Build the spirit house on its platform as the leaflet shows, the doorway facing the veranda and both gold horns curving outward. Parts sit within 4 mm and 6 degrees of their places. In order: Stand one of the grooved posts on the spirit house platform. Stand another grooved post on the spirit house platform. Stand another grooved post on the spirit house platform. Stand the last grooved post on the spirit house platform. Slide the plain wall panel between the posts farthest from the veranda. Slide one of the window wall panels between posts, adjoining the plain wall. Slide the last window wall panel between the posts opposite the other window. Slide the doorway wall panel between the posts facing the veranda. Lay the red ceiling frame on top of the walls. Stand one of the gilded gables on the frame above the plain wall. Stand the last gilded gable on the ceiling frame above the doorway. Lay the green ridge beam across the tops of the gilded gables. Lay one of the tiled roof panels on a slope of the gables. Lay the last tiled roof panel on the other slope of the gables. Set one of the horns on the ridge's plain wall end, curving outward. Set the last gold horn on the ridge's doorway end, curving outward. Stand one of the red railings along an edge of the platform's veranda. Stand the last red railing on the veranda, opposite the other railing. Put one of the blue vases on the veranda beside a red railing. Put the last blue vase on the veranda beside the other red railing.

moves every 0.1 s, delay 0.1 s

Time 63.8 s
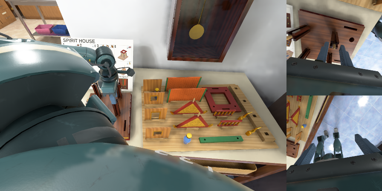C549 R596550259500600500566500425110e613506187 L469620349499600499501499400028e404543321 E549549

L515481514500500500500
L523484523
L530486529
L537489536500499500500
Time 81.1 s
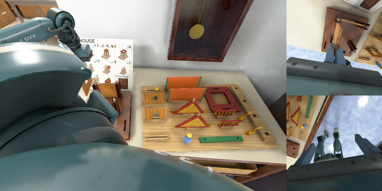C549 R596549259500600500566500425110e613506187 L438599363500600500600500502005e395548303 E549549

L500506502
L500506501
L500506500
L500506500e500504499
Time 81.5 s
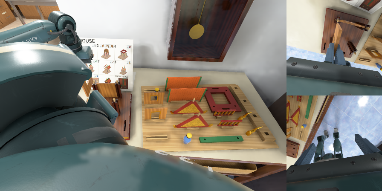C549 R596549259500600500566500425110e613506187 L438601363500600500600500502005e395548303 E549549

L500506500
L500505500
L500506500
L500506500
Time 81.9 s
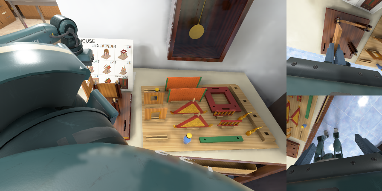C549 R596550259500600500566500425110e613506187 L438604363500600500600500502005e395549303 E549549

L500506500
L500505500
L500505500
L500506500
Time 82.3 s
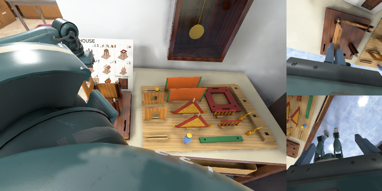C549 R596550259500600500566500425110e613506187 L438606363500600500600500502005e395549303 E549549

L500505500
hold
hold
L500500500
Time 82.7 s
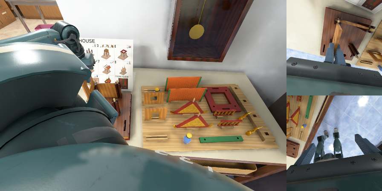C549 R596550259500600500566500425110e613506187 L438608363500600500600500502005e395549303 E549549

hold
L500504500
L500513500
L499522500e501502502
L499529500e502505503
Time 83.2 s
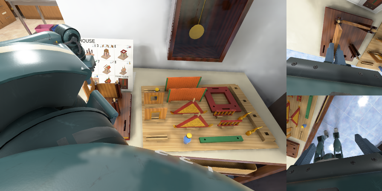C549 R596550259500600500566500425110e613506187 L438613363500600500600500502005e395549303 E549549

L500532501e502504504
L500533500e503501507
L500531500e503502507
L500526500e503504506
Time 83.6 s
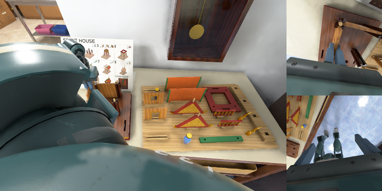C549 R596550259500600500566500425110e613506187 L438627363500600500600500502005e396550306 E549549

L500520500
L500514500
L499509500
hold
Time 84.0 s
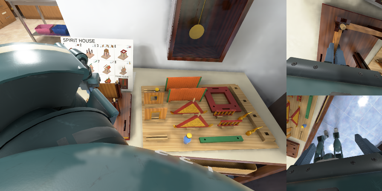C549 R596550259500600500566500425110e613506187 L438633363500600500600500502005e397551307 E549549

hold
L500502500500500501515
hold
hold
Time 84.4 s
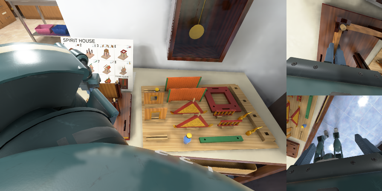C549 R596550259500600500566500425110e613506187 L438634363500600500600500502015e397551308 E549549

hold
L500498499
L500491499
L500481500500500500508
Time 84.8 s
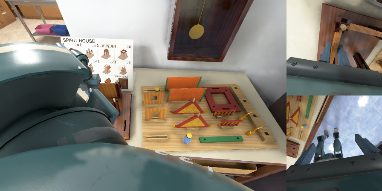C549 R596550259500600500566500425110e613506187 L438632363500600500600500502020e397550307 E549549

L502472500500504500500e497499493
L505467500500509500500e497500493
L513468501500513500500
L522474501500516500500
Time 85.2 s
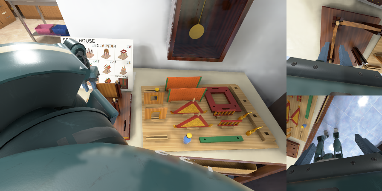C549 R596549259500600500566500425110e613506187 L440620364500600501600500491028e396549305 E549549

L532481502499520500500
L540488502499522500500
L550493503500525500500
L558495504500529500500
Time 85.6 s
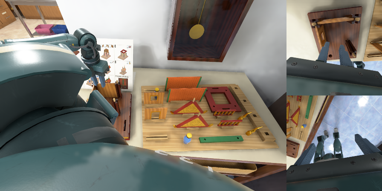C549 R596549259500600500566500425110e613506187 L456614365500600500592500461028e401546316 E549549

L563497504500531500500
L565499503500532500500
L565501503500532500500
L564501503500532500500
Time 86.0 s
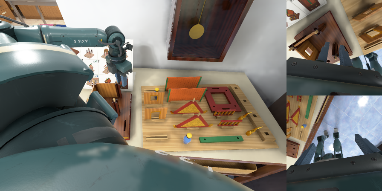C549 R596549259500600500566500425110e613506187 L483613366499600500565501424028e417542336 E549549

L560503503500530500500e550490535
Re500498500 L554505503500527500500e548489529
L546509503500523499500e545493522
L538512503500520499500e538497516
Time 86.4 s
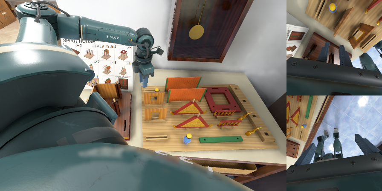C549 R596550259500600500566500424110e613506187 L505616368499600500530500405028e437538349 E549549

L528519502500519500500
L520525501501518500500
L511527500501513499500
L505524500500507499500
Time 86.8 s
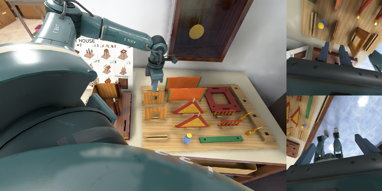C549 R596550259500600500566500425110e613506186 L514625368499600500506500400028e448540353 E549549

L501515501
hold
hold
hold
L500510500500501500500
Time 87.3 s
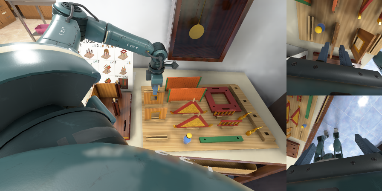C549 R596550259500600500566500425110e613506187 L515629368500600500504500400028e450541353 E549549

L500519500499501500500
L500523500
L500520500500500500472
L500513500
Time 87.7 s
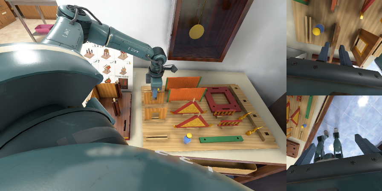C549 R596550259500600500566500425110e613506186 L515636368500600499503499400028e453544354 E549549

L500506500
hold
hold
L500500500
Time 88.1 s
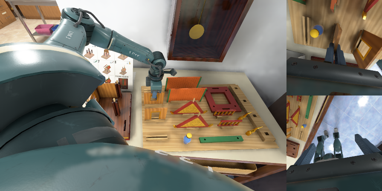C549 R596550259500600500566500425110e613506187 L515639368500600500503500400005e453545354 E549549

hold
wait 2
L500492500
L499484500500499500500
L498475500500494499500e490488499
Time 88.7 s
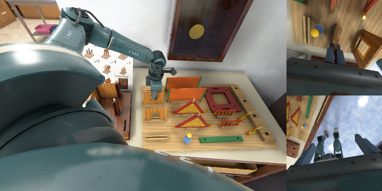C549 R596550259500600500566500425110e613506186 L515636368500600500503500400005e452544354 E549549

L495469500500487500500
L489464499499478500500
L482462498499472500500
L476462498500469500500
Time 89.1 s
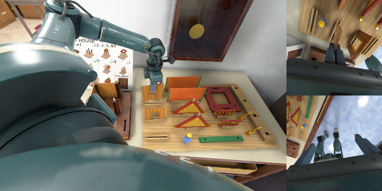C549 R596549259500600500566500425110e613506187 L510621368500600499531499405005e443538351 E549549

L474463498500469500500
L472465498499469500500
L470468497499469500500
L467472497499469501500
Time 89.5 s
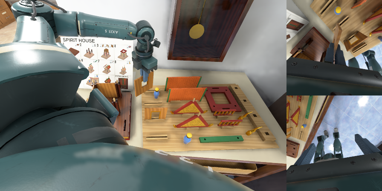C549 R596549259500600500566500425110e613506187 L499606367501600499570499428005e428538345 E549549

L463475497500469501500
L460480496500468500500
L459485496500469500500
L460490496499471500500
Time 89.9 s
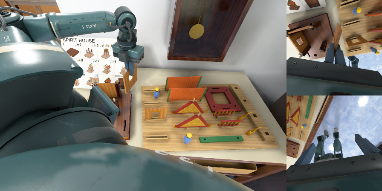C549 R596549259500600500566500425110e613506187 L483597365501600500594499466005e415543334 E549549

L463493497499474501500
L469496497500478501500
L477500498500483500500e488511483
L486506499500490500500e492506489
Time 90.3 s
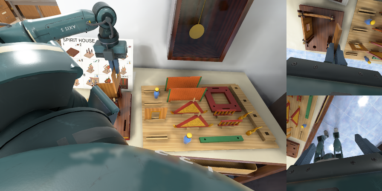C549 R596549259500600500566500425110e613506187 L470596364501600500600499498005e406547325 E549549

L494510500500496500500e498502496
L498508500
L500503500500500500500
hold
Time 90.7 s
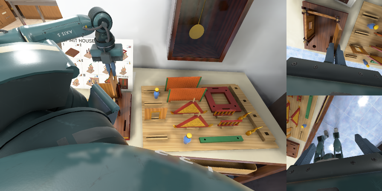C549 R596549259500600500566500425110e613506187 L468599364501600500600499502005e405548323 E549549

hold
hold
L500502501
L499504501500500501500
L499506502
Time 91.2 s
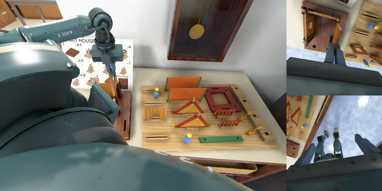C549 R596550259500600500566500425110e613506187 L468600364500600500600500502005e406548323 E549549

L500506501
L500506500
L500505500
L500506500
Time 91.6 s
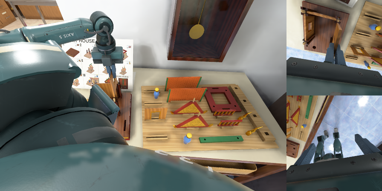C549 R596550259500600500566500425110e613506187 L468602364500600500600500502005e406547324 E549549

L500506500
L500506500
L500506500
L500506500
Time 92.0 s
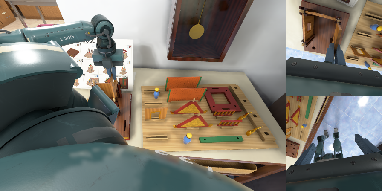C549 R596549259500600500566500425110e613506187 L468605364500600500600500502005e406547324 E549549

L500505500
L500505500
L500506500
L500506500
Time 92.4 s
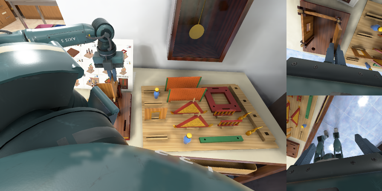C549 R596549259500600500566500425110e613506187 L468607364500600500600500502005e406547324 E549549

L500504500
hold
hold
hold
L500509500
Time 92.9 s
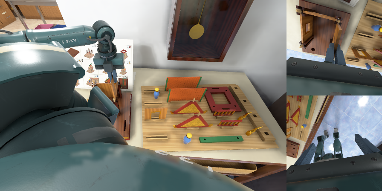C549 R596550259500600500566500425110e613506187 L468608364500600500600500502005e406547324 E549549

L500520500
L499529500e504501504
L499532500e504500505
L500532500e506499507
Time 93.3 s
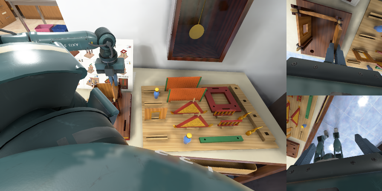C549 R596550259500600500566500425110e613506187 L468617364500600499600500502005e407546325 E549549

L500531500e507496509
L500527500e508493510
L499523499
L500516499500500500500
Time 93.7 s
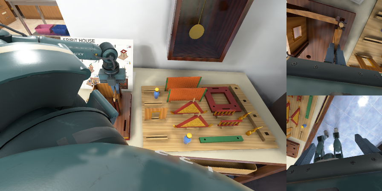C549 R596550259500600500566500425110e613506186 L468630364500600499600500502005e410544329 E549549

L500511500
L500506500
hold
hold
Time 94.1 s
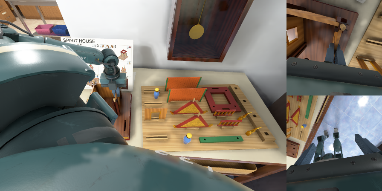C549 R596550259500600500566500425110e613506187 L468633364500600499600500502005e411544331 E549549

hold
L500500500
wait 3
L500500500500500500515
hold
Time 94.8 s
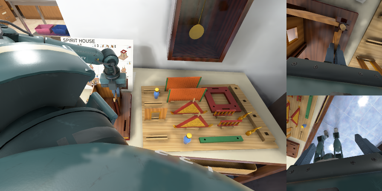C549 R596550259500600500566500425110e613506187 L468633364500600499600500502006e411544331 E549549

hold
hold
L500497500
L500489500
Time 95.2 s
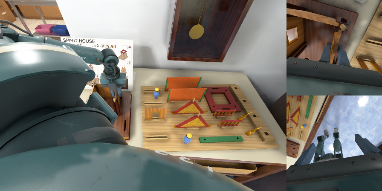C549 R596550259500600500566500425110e613506186 L468633364500600499600500502020e411544330 E549549

L501480499500502500508
L502475499500508500500
L505474498500515500500
L511477496500522500500
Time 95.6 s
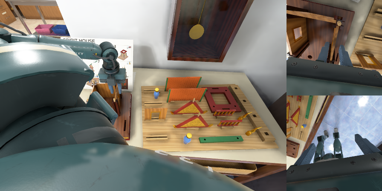C549 R596550259500600500566500425110e613506187 L469623364500600500600500491028e408544328 E549549

L517482493500528500500
L522486491500530500500
L524489490500531500500
L524492489500531500500
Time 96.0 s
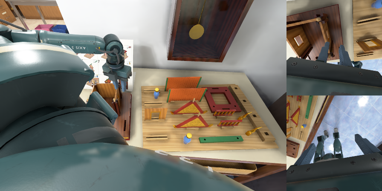C549 R596550259500600500566500425110e613506187 L477617360500600500587500451028e411543331 E549549

L525495489500531500500
L525498488500530500500
L526500489500530500500
L526502489500530500500
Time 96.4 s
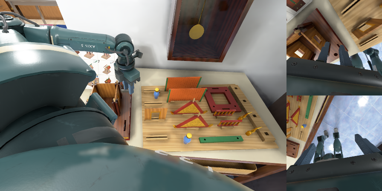C549 R596550259500600500566500425110e613506187 L487616356500600500558500418028e418542337 E549549

L525504489500530500500
L525506489500531500500
L526507488500529499500e524496517
L529510487500523499500e529495518
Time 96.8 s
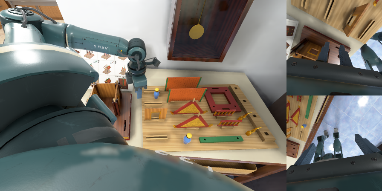C549 R596550259500600500566500425110e613506187 L498618351500600500517500401028e427541344 E549549

L530512486500515500500e533496519
L531514486500507500500e535499517
L530513487e534500514
L524511489e529501511
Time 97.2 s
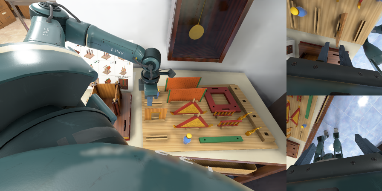C549 R596550259500600500566500424110e613506186 L510624345500600500503500400028e442540351 E549549

L517510492e523501507
L510513496
L504513499
hold
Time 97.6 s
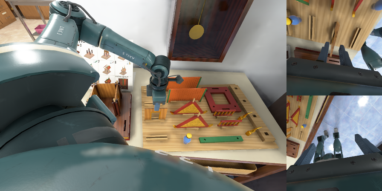C549 R596550259500600500566500425110e613506186 L515629343500600500504500400028e449541353 E549549

hold
L500500500
hold
L500502500
L500507501499501500500
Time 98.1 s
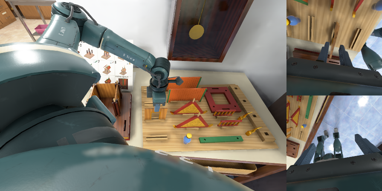C549 R596550259500600500566500425110e613506187 L515629343500600500504500400028e449541353 E549549

L501513501
L501517500
L500518500
L500516500
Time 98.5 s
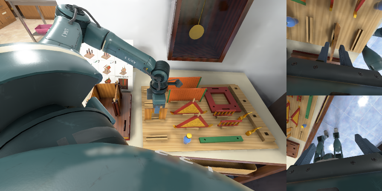C549 R596550259500600500566500425110e613506186 L516635343500600499503499400028e452544354 E549549

L500512500500500500472
L500506500
L500502500
hold
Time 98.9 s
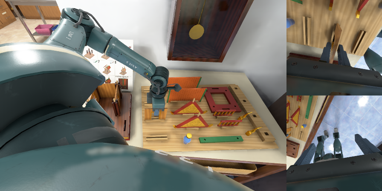C549 R596550259500600500566500425110e613506186 L516639343500600499503499400011e453545354 E549549

hold
hold
hold
L500492500
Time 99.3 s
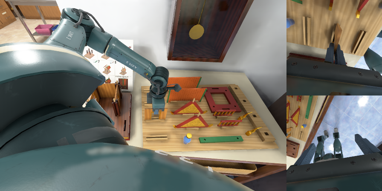C549 R596550259500600500566500425110e613506186 L516639343500600499503499400005e453545354 E549549

L500483500
L499472500
L497464500
Re500500499 L492455501e479484495
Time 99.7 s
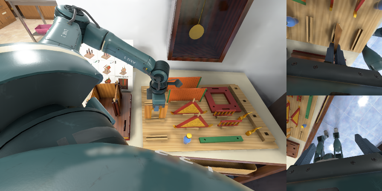C549 R596550259500600500566500425110e613506186 L515628343501600499503499400005e448542353 E549549

L488449501
L485450501
L482455501
L477462502
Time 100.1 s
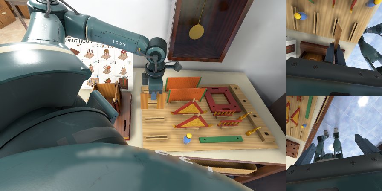C549 R596550259500600500566500425110e613506187 L509608344501600500503500400005e436537349 E549549

L471469503500500501500
L463476504
L456483505
L447490505
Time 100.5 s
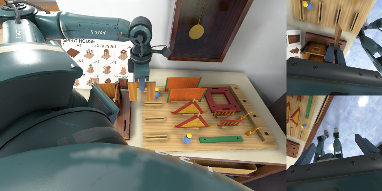C549 R596550259500600500566500425110e613506186 L495597345500600500503500400005e420540339 E549549

L441495505
L440498505e458526449
L442500505e466525449
L449501505e475519455
